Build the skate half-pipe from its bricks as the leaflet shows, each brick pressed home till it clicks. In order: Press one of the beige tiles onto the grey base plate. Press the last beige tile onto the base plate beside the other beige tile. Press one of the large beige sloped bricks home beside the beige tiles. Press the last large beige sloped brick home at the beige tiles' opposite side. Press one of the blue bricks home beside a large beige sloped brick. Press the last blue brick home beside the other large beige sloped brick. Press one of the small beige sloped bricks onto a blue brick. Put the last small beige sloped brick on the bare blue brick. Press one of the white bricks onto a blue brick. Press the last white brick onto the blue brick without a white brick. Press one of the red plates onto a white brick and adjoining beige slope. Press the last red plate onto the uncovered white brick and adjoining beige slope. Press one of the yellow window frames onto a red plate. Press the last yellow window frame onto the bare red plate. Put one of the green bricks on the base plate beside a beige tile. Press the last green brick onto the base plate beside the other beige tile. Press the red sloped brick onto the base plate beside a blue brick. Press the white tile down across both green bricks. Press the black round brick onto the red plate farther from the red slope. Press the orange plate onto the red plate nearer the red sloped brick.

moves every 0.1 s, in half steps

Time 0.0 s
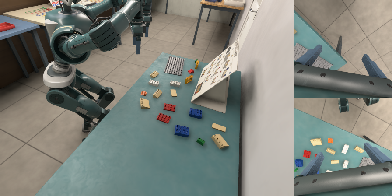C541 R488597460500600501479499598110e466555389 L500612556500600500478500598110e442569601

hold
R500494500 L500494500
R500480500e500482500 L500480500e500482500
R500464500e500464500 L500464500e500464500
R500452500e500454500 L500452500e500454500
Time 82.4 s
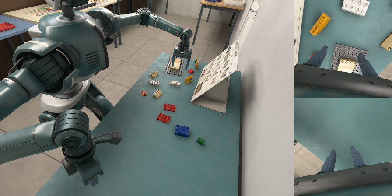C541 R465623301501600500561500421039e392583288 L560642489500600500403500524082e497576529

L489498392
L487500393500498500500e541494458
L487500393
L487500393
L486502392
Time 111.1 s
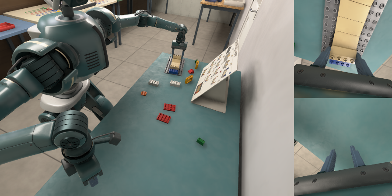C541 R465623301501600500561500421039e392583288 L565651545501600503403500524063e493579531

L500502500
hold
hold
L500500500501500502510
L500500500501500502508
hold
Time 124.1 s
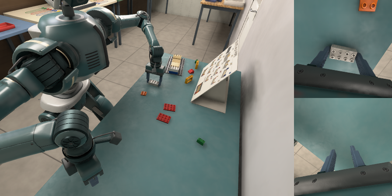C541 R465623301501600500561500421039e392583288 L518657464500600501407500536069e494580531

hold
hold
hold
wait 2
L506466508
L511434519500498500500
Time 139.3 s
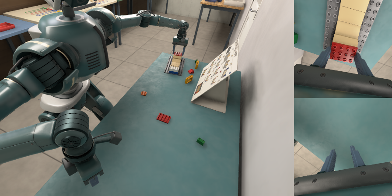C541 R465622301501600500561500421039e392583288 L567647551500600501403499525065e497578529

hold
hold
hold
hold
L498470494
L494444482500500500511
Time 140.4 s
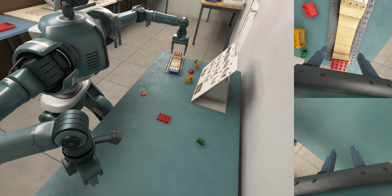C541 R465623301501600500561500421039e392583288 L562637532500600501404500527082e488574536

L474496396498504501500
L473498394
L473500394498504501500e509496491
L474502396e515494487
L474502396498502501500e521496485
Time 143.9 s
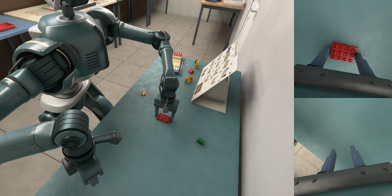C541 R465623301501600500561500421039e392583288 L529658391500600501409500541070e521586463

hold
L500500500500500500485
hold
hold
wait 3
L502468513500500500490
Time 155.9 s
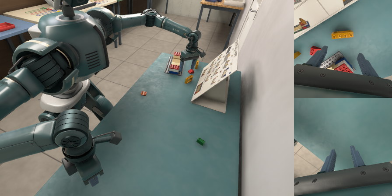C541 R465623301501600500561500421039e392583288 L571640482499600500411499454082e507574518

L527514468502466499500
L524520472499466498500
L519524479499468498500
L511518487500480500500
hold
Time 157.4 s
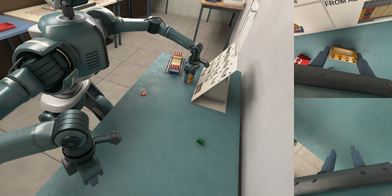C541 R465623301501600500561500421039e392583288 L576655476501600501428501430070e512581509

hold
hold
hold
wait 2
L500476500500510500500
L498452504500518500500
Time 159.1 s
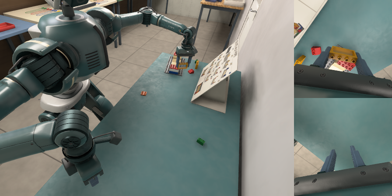C541 R465623301501600500561500421039e392583288 L563637488500600501401500489063e499573526

L464498536500536500500
L465504533500536500500
L468512531501536502500
L473518527500534503500
L482514516500520503500
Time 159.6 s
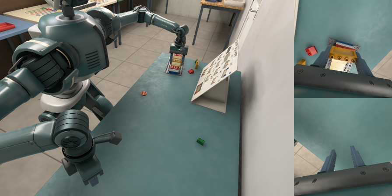C541 R465623301501600500561500421039e392583288 L554638496500600501402500522063e490574534

L492506506500506500500
hold
L500500500500500500500
hold
L503506500e503494500
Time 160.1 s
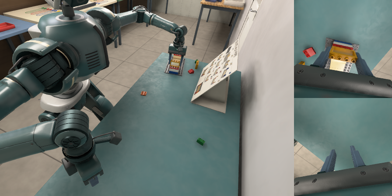C541 R465623301501600500561500421039e392583288 L553639497500600500403500525063e489574535

L503512500
L503512500
L502512499
L502512499
L500518500
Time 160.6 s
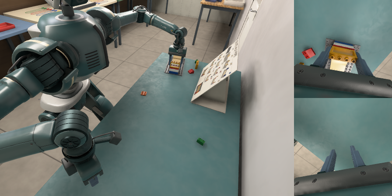C541 R465623301501600500561500421039e392582288 L553642497500600500403500525063e490574534

L500522500
L500524500
L498526501
L498524501
L498516501
L498510501
L500508500
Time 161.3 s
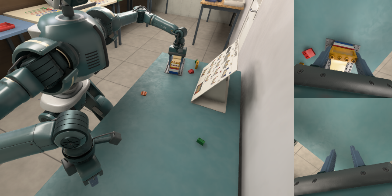C541 R465623301501600500561500421039e392582288 L553642497500600500403500525063e490574534

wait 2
L500502500
L500496500
hold
L498496501
L498502501498500501500
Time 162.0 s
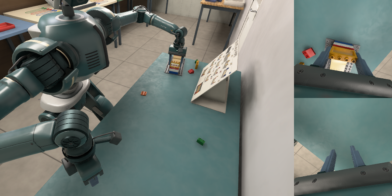C541 R465623301501600500561500421039e392582288 L553641497500600500403500525063e490574534

L500506500
L500512500
L499516498
L499520498
L500524500
hold
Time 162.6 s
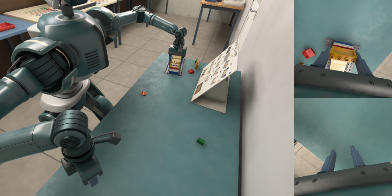C541 R465623301501600500561499421039e392582288 L553642497500600500403500525063e490574534

hold
L500516500
L500510500
L499508498
hold
hold
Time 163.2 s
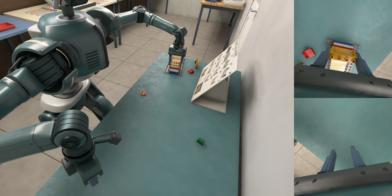C541 R465623301501600500561500421039e392582288 L553642497500600500403500525063e490574534

L500502500
L500496500500500500500
L499496498
hold
L500502500
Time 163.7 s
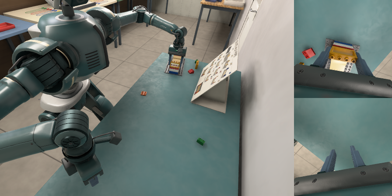C541 R465623301501600500561500421039e392582288 L553641497500600500403500525063e490574534

L500506500501500502500
L500512500
L500516500
L500520500
L500522500
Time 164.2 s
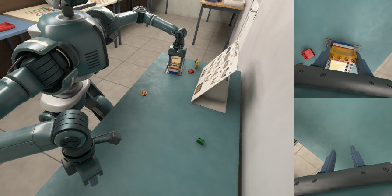C541 R465623301501600500561499421039e392582288 L553643497500600500403500525063e490575534

hold
L500516500
L500508500
L500502500
L500500500
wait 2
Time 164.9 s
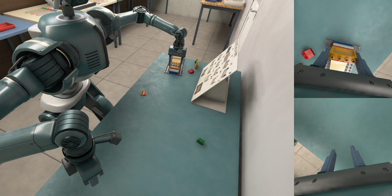C541 R465623301501600500561500421039e392582288 L553643497500600500403500525063e490575534

L500500500500500500510
L500500500500500500508
hold
hold
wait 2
L498468501
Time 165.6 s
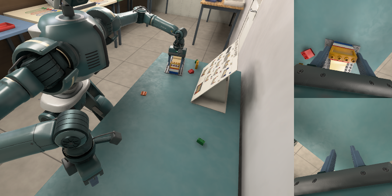C541 R465623301501600500561500421039e392582288 L553642497500600500403500524071e490575534

L498438501500500500506
L494430502500494500500
L487446502500486500500
L475464506500476500500
L463478510501468502500
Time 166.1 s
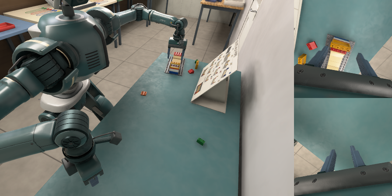C541 R465623301501600500561500421039e392582288 L550628497500600500401500515077e487572536

L454488511501464502500
L451492511500462500500
L451496511500462500500
L452498512500464500500
L452500512501464502500
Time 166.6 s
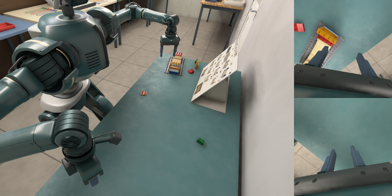C541 R465623301501600500561500421039e392582288 L539626500500600501401500484077e476572542

L451502511500462503500
L451504511498462501500
L451504511500464500500
L451506511500464500500
L452508512501464502500e455508513
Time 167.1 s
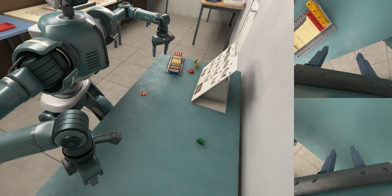C541 R465623301501600500561500421039e392582288 L525627503500600501414500449077e464573546

L452512512501464502500e455510510
Re503504500 L454514511500464500500e454512508
L455516510500464500500e453510507
L459522508500464500500
L466532507501464502500
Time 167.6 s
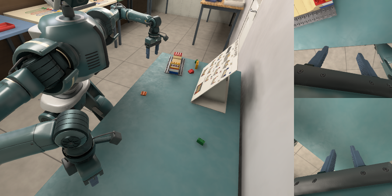C541 R465623301501600500561500421039e392583288 L512631505500600501436500423077e452576548

L475534506501466502500
L486522505500478500500
L494508502
hold
hold
hold
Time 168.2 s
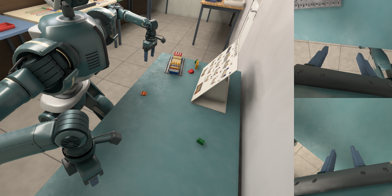C541 R465623301501600500561500421039e392583288 L509636506499600501449500414077e448576548

B500503501
B501508503
B503515505
L501502502 B504521508
B504526509
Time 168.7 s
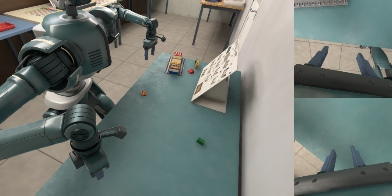C541 R469623306501600500562500422039e396583292 L510636513499600501450501413077e448576554

B504530511
B505533512
B505535513
B506536513
B506536513
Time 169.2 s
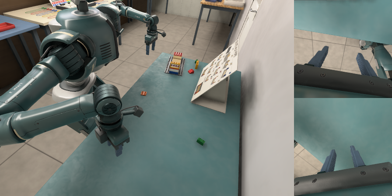C541 R480623326501600500566500425039e407583308 L511636533499600501454500411077e448576572

B505535513
B505533512
B504530511
B504526509
B503521507
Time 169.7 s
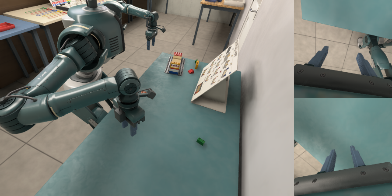C541 R490623344501600500569500428039e418583324 L512636553499600501458500409077e448576589

B503515506
B502509504
B501504502
B501504501
B503509503
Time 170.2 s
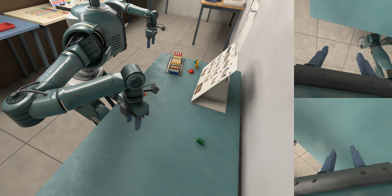C541 R492623350501600500570500429039e421583328 L512636559499600501459501409077e447576594

B506516506
B508522509
B510527510
B511531512
B512534513
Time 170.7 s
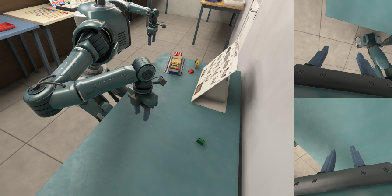C541 R500623361501600500572500430039e431583339 L514636571499600501462501408077e449576606

B512536514
B513536514
B513536514
B512534513
B510531511
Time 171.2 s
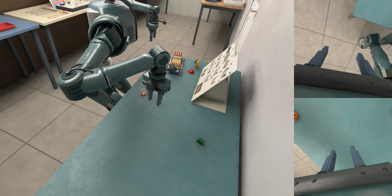C541 R515623385501600500576500435039e445583358 L517636595499600501467500406077e449576625

B509526510
B508521508
B506516507
B504510504
hold
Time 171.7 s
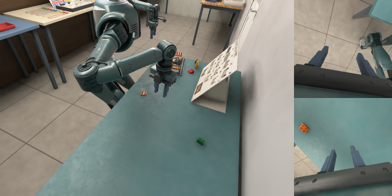C541 R521622398501600500577499437039e453583368 L518636608499600501470500405077e449576635

hold
hold
hold
hold
hold
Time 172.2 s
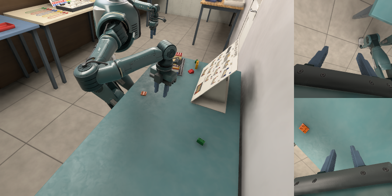C541 R521623397501600500577500437039e453583368 L518636607499600501470500405077e450576635

L504498495
L522490476
L546482454
L565482436
L570488427
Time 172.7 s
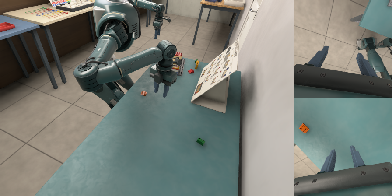C541 R521623397501600500577500437039e453583368 L529633597499600501470501405077e463575636

L575494423
L575496423
L574498422
L574498422499498498500e608488459
L575500423
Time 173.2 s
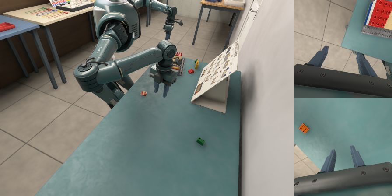C541 R521623397501600500577499437039e453583368 L549632577499600501470501404077e494572630

L576500425
L575502423
L575504423
L575504423
L575506423
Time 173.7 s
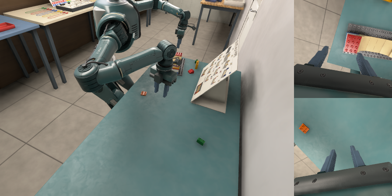C541 R521623397501600500577499437039e453584368 L570633557499600501471501404077e518571614

L575508423
L575510423
L575512423
L575516423
L575520426
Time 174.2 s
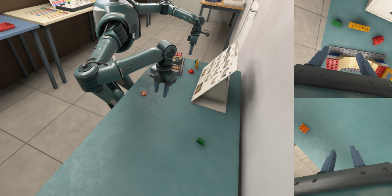C541 R521623397501600500577499437039e453584368 L590636537499600501470500404077e535574590

L573526430499500496500
L557534446
L539536465
L520524483
hold
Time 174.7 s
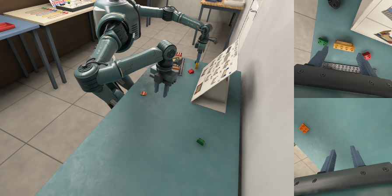C541 R521623397501600500577500437039e453584368 L601643526500600501471501404077e541579569

hold
hold
L501502502
hold
L503514498
L505528494
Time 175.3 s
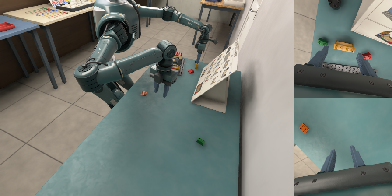C541 R521623397501600500577500437039e453584368 L601644526501600501471501404077e541580569

L504546495501500502500
L502554499500500500493
L500546500500500500500
L501526502
L500510500
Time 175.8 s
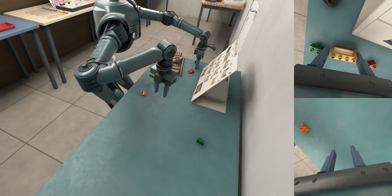C541 R521623397501600500577500437039e453584368 L602655526500600501471501404070e540585565

hold
hold
L500500500500500500485
hold
hold
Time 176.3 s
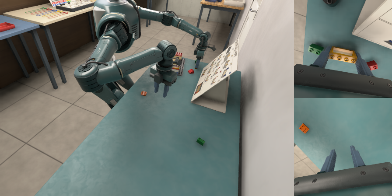C541 R521623397501600500577500437039e453584368 L602655526500600501471501404063e540586565

hold
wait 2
L498478501500510500500
L497454502500520500500
L491448509500528500500
L485456513500534500500
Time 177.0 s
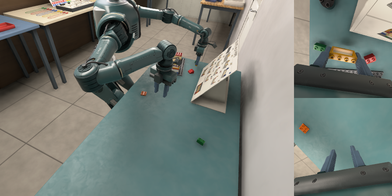C541 R521623397501600500577500437039e453584368 L601648526500600501459501409063e540582569

L480462520500538500500
L475466523498540501500
L472472526500538503500
L468476528501538502500e488476548
L467482529500538500500
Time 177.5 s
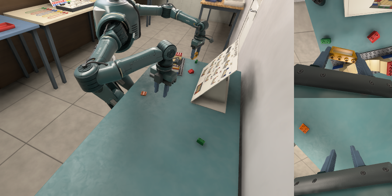C541 R521623397501600500577500437039e453584368 L594639532500600501429501429063e538576581

L465484530500538500500
L466488532500538500500
L466490532501538502500
L466492532501538502500
L465492530500538500500
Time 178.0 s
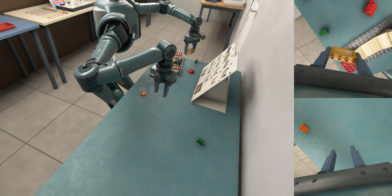C541 R521623397501600500577500437039e453584368 L585636540501600501409501458063e533573594

L466494532500538500500
L465498533500538503500
L465500533501538502500
L463502531500538500500
L463504531500538500500
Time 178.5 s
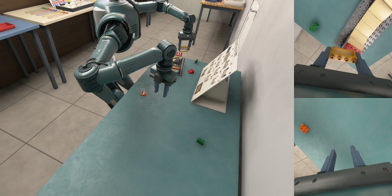C541 R521623397501600500577500437039e453584368 L575636549501600501400501493063e526573605

L466508532501538502500
L469516529501538502500
L473520524500536500500
L483516515500522500500
L494506505500508500500
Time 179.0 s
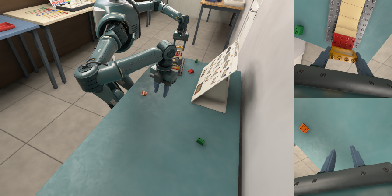C541 R521623397501600500577500437039e453584368 L568639555501600501403501523063e520574612

L500500500
hold
hold
hold
L506506498
L509512496501502502500
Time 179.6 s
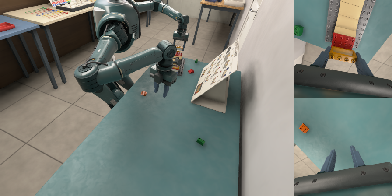C541 R521623397501600500577500437039e453584368 L568639555501600501403501524063e520575612

L508514497
L502510499
L500512500
L500516500
L500520500
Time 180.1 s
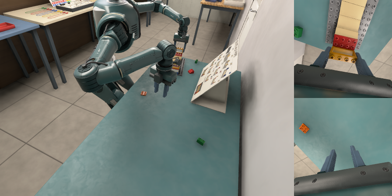C541 R521622397501600500577499437039e453584368 L569642555500600501403500525063e522576611

L500520500
L500518500
L500516500
L500508500
L498502501
L500500500
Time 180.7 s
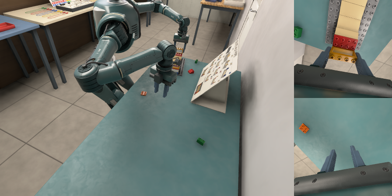C541 R521623397501600500577500437039e453584368 L569642555500600501403500525063e521576611

hold
L500500500
hold
L500500500500500500510
L500500500500500500508
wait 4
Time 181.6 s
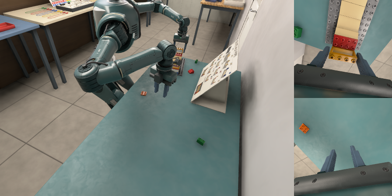C541 R521623397501600500577500437039e453584368 L569642555500600501403500525071e521576611

R520490480500500500511 L500468500
R544480458500502500500 L498436501e498468501
R561484444 L497426502e493464507
R569496435 L491438509e488468511
R574506432498502501500 L472450530e469478529
